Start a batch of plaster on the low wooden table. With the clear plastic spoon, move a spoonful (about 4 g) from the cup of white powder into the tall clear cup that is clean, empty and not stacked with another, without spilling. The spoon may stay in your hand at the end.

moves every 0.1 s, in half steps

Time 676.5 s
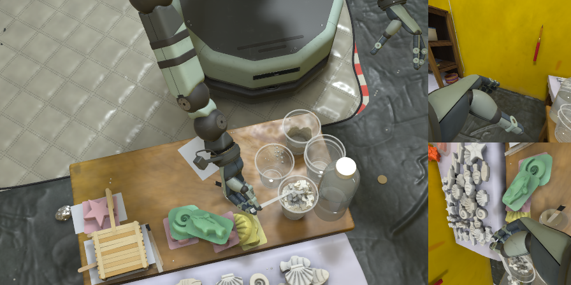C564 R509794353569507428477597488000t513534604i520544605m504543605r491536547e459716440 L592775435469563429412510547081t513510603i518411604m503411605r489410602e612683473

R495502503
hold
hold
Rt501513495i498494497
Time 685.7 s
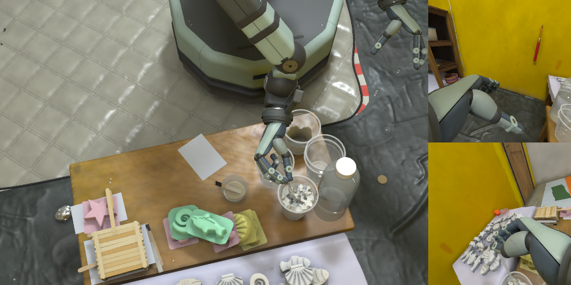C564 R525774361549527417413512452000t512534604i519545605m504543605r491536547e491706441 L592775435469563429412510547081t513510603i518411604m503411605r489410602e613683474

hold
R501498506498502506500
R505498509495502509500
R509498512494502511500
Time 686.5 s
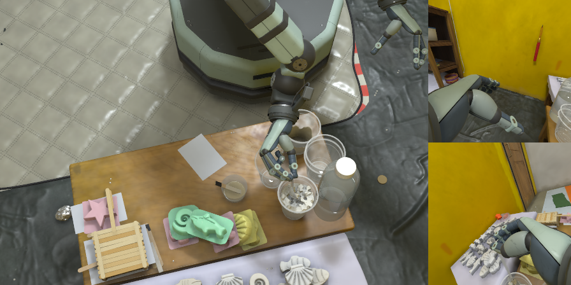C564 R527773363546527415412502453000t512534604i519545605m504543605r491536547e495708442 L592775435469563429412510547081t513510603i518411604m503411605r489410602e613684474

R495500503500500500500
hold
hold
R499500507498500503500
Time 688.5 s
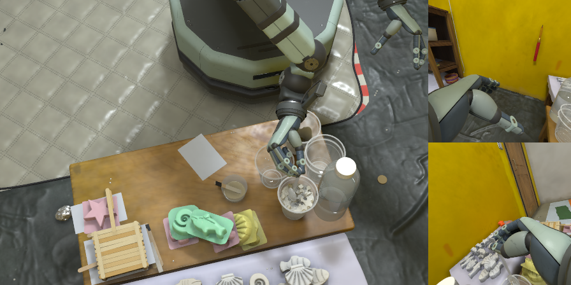C564 R531773365543527414413487453000t512534604i519544605m504543605r491536547e501714445 L592775435469563429412510547081t513510603i518411604m503411605r489410602e613684474

hold
hold
hold
hold
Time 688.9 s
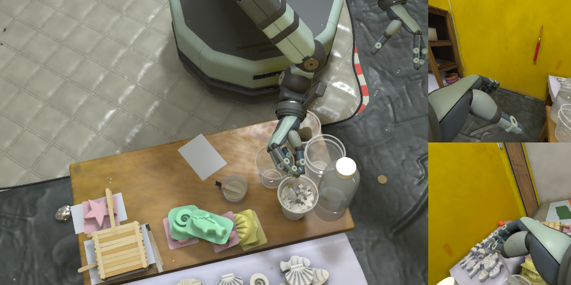C564 R531773365543526414413487453000t512534604i519544605m504543605r491536547e501714445 L592775435469563429412510547081t513510603i518411604m503411605r489410602e613684474

hold
R487508500504500495500
R481516495507498488500
R470526489512496479500
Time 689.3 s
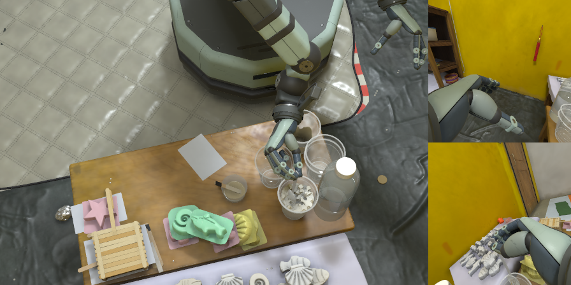C564 R529775364545527415413494452000t512534604i519544605m504543605r491536547e499713444 L592775435469563429412510547081t513510603i518411604m503411605r489410602e613684474

R466534486515494474500
R467540487517492472500
R473544489514492476500
R481544495509492482500
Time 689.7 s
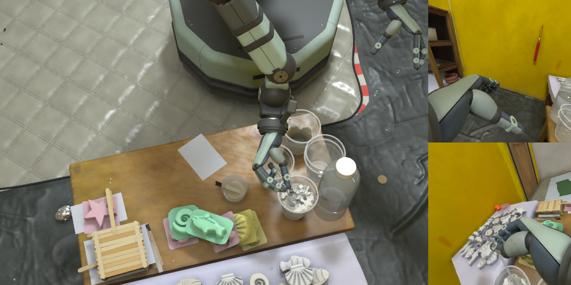C564 R524784360554526420416515448000t512534604i519544605m504543605r491536547e492711441 L592775435469563429412510547081t513510603i518411604m503411605r489410602e613684474

R488546499507494488500
R494544501506496489500
R496542502505496491500
R495532503504496495500
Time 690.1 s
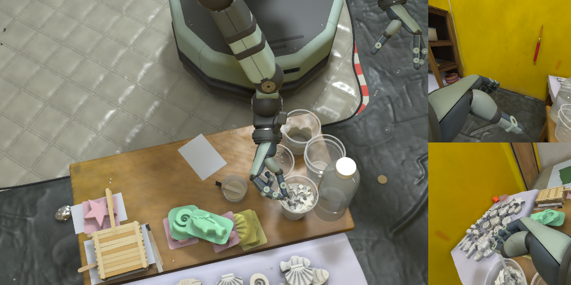C564 R523793360559525423419523446000t512534604i519544605m504542605r491536547e490717442 L592775435469563429412510547081t513510603i518411604m503411605r489410602e613683474

R496522505502496497500
R496510505
hold
hold
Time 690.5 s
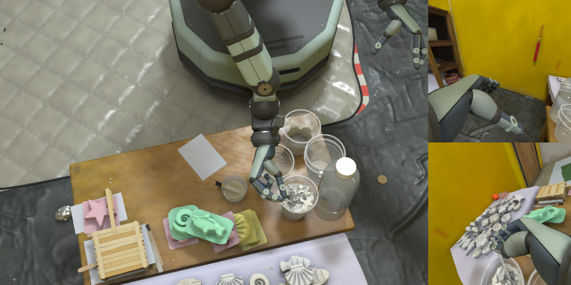C564 R523795360560525424420524445000t512534604i519544605m504542605r491536547e490719442 L592775435469563429412510547081t513510603i518411604m503411605r489410602e613683474

hold
hold
hold
hold
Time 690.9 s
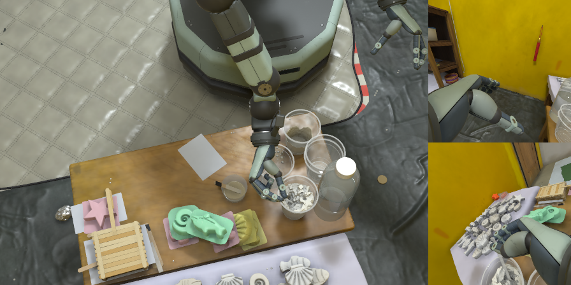C564 R523795360560525424420524445000t512534604i519544605m504542605r491536547e490719442 L592775435469563429412510547081t513510603i518411604m503411605r489410602e613684474

hold
hold
hold
hold
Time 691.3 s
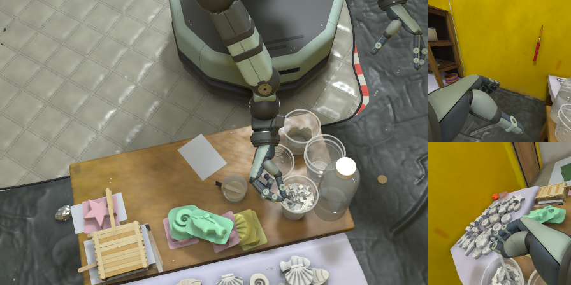C564 R523795360560525424420524445000t512534604i519544605m504542605r491536547e490719442 L592775435469563429412510547081t513510603i518411604m503411605r489410602e613684474

hold
hold
hold
hold
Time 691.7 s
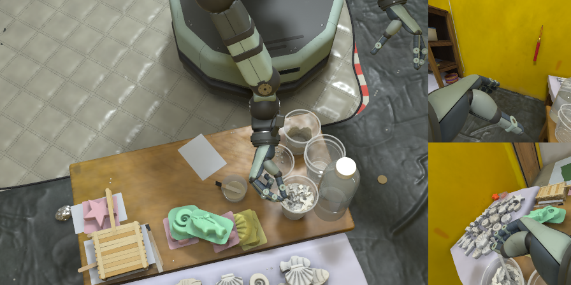C564 R523795360560525424420524445000t512534604i519544605m504542605r491536547e490719442 L592775435469563429412510547081t513510603i518411604m503411605r489410602e613684474

hold
hold
hold
hold
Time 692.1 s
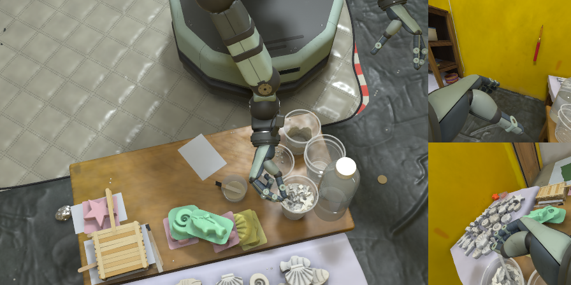C564 R523795360560525424420524445000t512534604i519544605m504542605r491536547e490719442 L592775435469563429412510547081t513510603i518411604m503411605r489410602e613684474

hold
hold
hold
hold
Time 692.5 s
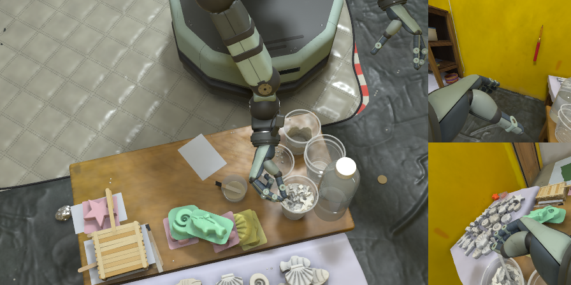C564 R523795360560525424420524445000t512534604i519544605m504542605r491536547e490719442 L592775435469563429412510547081t513510603i518411604m503411605r489410602e613684474

hold
hold
hold
hold
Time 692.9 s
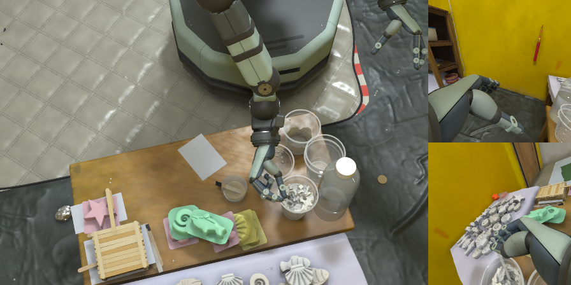C564 R523795360560525424420524445000t512534604i519544605m504542605r491536547e490719442 L592775435469563429412510547081t513510603i518411604m503411605r489410602e613684474

hold
hold
hold
hold
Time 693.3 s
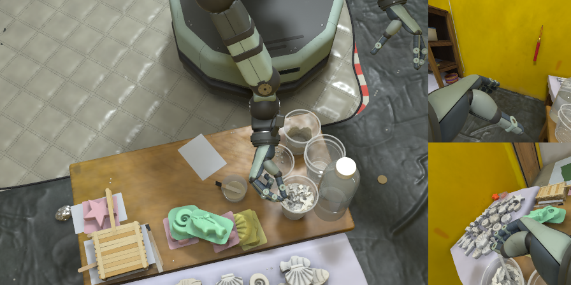C564 R523795360560525424420524445000t512534604i519544605m504542605r491536547e490719442 L592775435469563429412510547081t513510603i518411604m503411605r489410602e613684474

hold
hold
hold
hold
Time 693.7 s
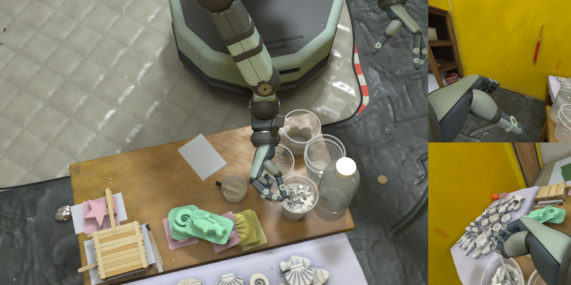C564 R523795360560525424420524445000t512534604i519544605m504542605r491536547e490719442 L592775435469563429412510547081t513510603i518411604m503411605r489410602e613684474

hold
hold
hold
hold
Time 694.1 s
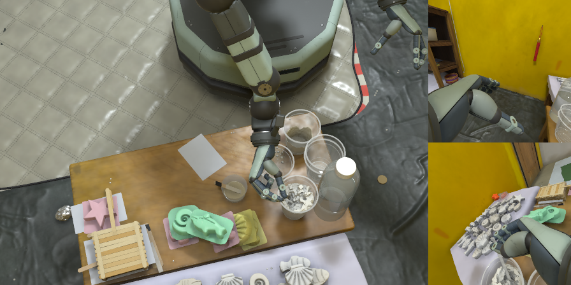C564 R523795360560525424420524445000t512534604i519544605m504542605r491536547e490719442 L592775435469563429412510547081t513510603i518411604m503411605r489410602e613684474

hold
hold
hold
hold
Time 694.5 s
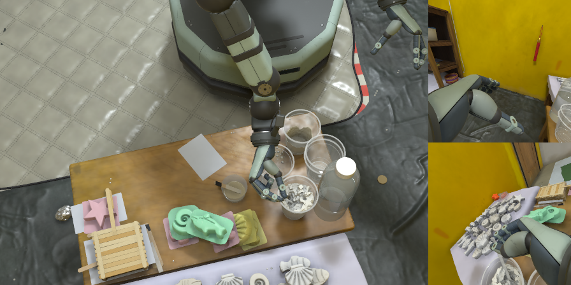C564 R523795360560525424420524445000t512534604i519544605m504542605r491536547e490719442 L592775435469563429412510547081t513510603i518411604m503411605r489410602e613684474

hold
hold
hold
hold
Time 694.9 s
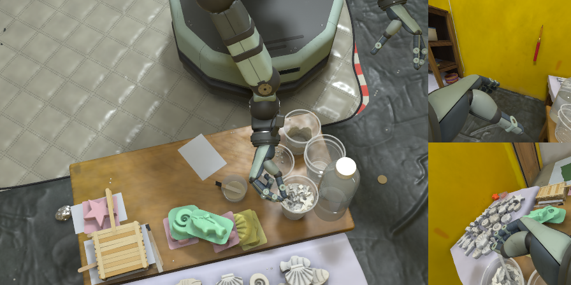C564 R523795360560525424420524445000t512534604i519544605m504542605r491536547e490719442 L592775435469563429412510547081t513510603i518411604m503411605r489410602e613684474

hold
hold
hold
hold
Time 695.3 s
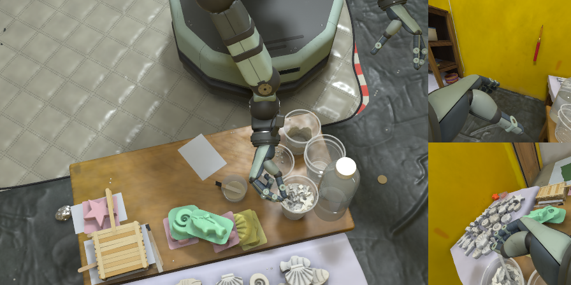C564 R523795360560525424420524445000t512534604i519544605m504542605r491536547e490719442 L592775435469563429412510547081t513510603i518411604m503411605r489410602e613684474

hold
hold
hold
R496490505500504503500
